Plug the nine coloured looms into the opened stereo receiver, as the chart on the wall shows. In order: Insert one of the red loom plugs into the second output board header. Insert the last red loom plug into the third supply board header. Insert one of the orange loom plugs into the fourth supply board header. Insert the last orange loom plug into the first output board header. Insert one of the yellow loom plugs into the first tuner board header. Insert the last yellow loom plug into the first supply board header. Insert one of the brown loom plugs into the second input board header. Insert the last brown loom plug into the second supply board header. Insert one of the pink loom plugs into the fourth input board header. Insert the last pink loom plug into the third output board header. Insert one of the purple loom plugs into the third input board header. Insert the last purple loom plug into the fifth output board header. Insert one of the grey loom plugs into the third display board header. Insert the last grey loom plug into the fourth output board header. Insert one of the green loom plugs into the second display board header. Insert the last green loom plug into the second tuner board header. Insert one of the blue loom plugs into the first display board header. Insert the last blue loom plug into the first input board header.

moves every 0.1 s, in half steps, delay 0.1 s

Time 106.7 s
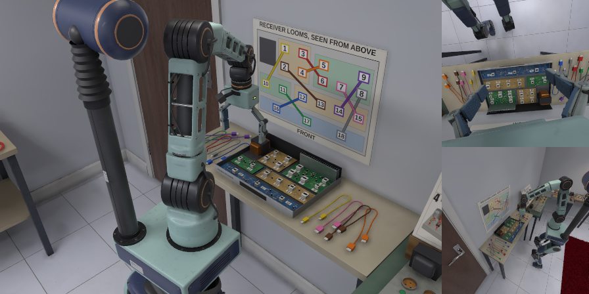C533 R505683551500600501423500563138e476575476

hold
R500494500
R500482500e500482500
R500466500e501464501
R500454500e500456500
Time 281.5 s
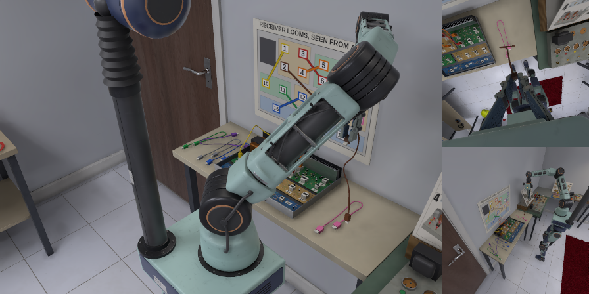C533 R575648495490599491566500425015e553574418

R504432501510498490500
R503454502506498492500
R503478502
hold
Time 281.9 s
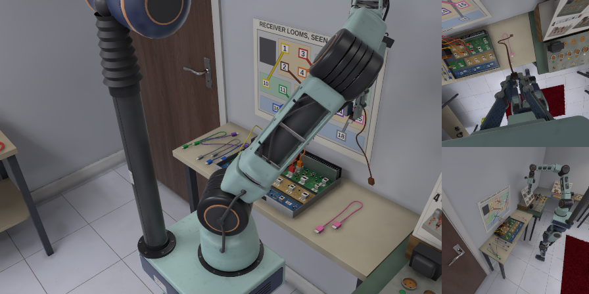C533 R576633496499600499567500426015e544568414

hold
hold
hold
hold
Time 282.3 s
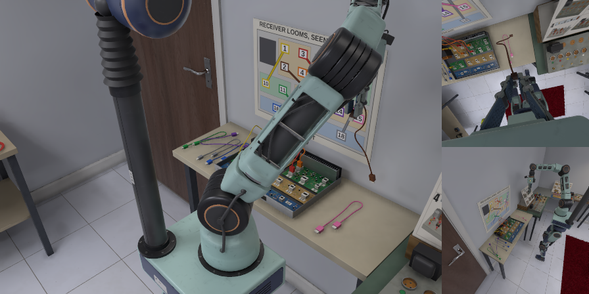C533 R576632496499600499567500426015e544568414

hold
hold
hold
hold
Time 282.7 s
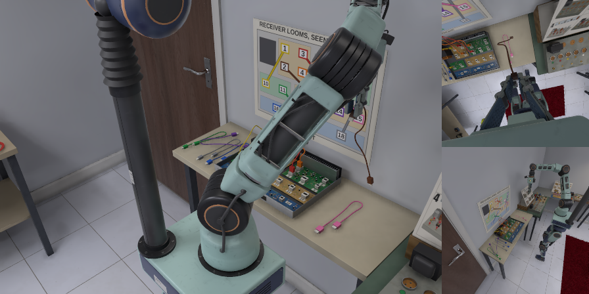C533 R576632496499600499567500426015e544568414

hold
hold
hold
hold
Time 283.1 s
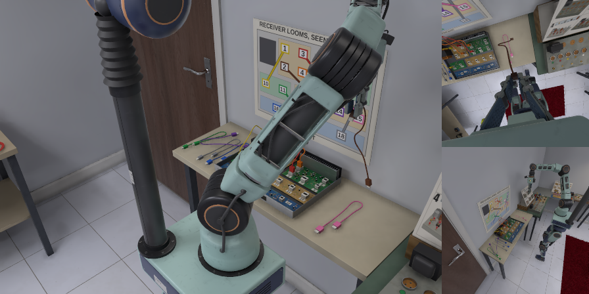C533 R576632496499600499567500426015e544568414

hold
hold
hold
hold
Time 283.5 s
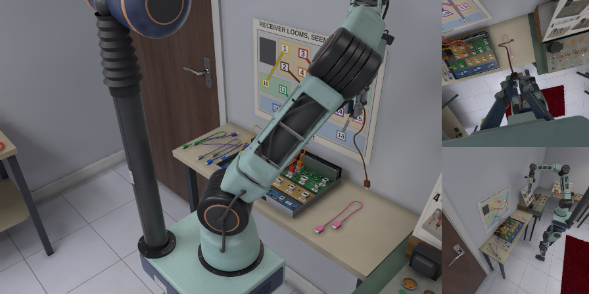C533 R576632496499600499567500426015e544568414

hold
hold
hold
hold
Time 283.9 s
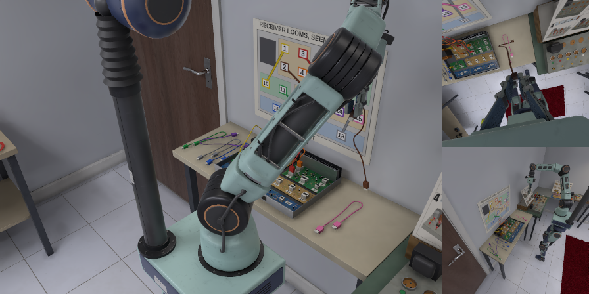C533 R576632496499600499567500426015e544568414

hold
hold
hold
hold
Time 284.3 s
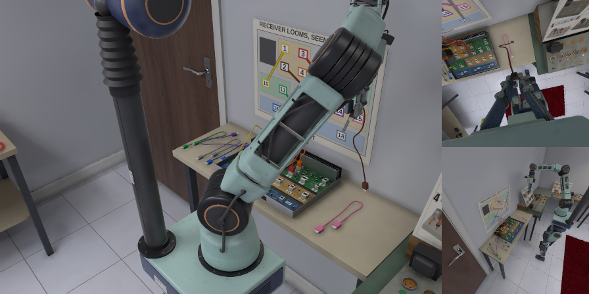C533 R576632496499600499567500426015e544568414

hold
hold
hold
hold
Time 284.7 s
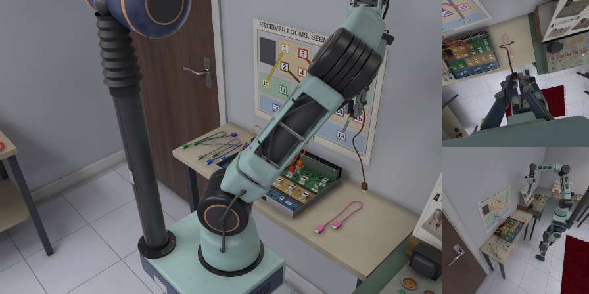C533 R576632496499600499567500426015e544568414

hold
hold
hold
hold
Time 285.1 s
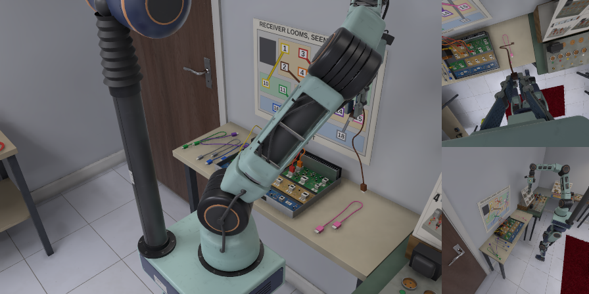C533 R576632496499600499567500426015e544568414

hold
hold
hold
hold
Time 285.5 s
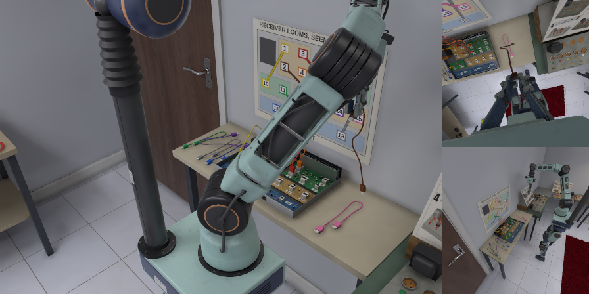C533 R576632496499600499567500426015e544568414

hold
hold
hold
hold
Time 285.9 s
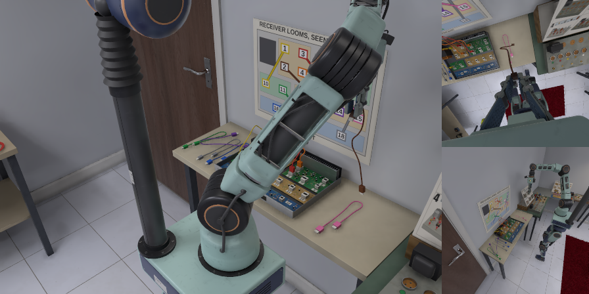C533 R576632496499600499567500426015e544568414

hold
hold
hold
hold
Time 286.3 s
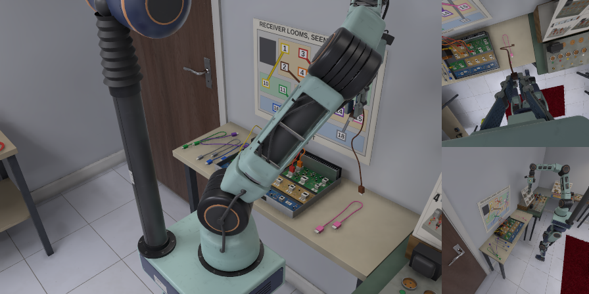C533 R576632496499600499567500426015e544568414

hold
hold
hold
hold
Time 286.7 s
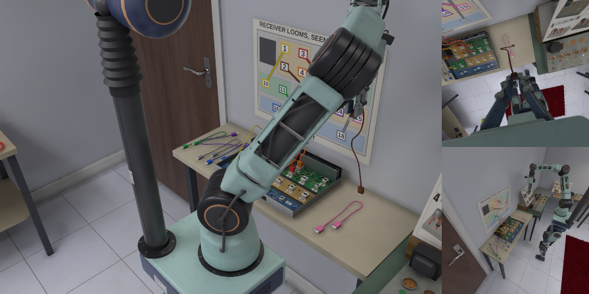C533 R576632496499600499567500426015e544568414

hold
hold
hold
hold
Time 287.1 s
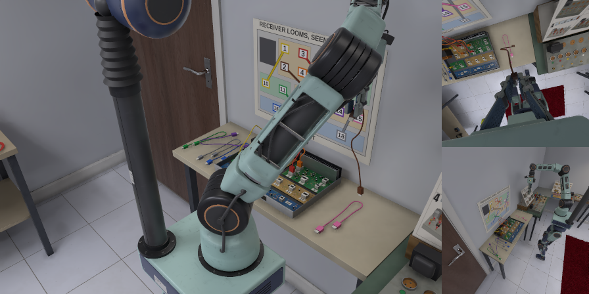C533 R576632496499600499567500426015e544568414

hold
hold
R477500518
R454500536
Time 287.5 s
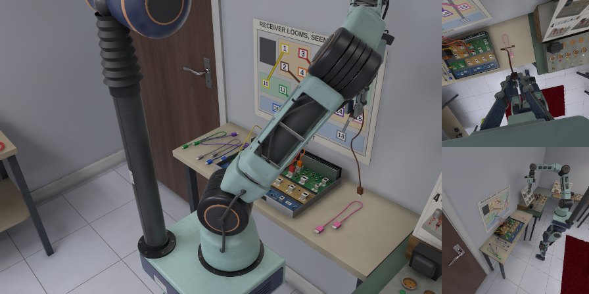C533 R576632496499600499567500426015e544568414

R434500551e490494527
R423500558e490494535
R422500560e488494541
R421500561e488496543
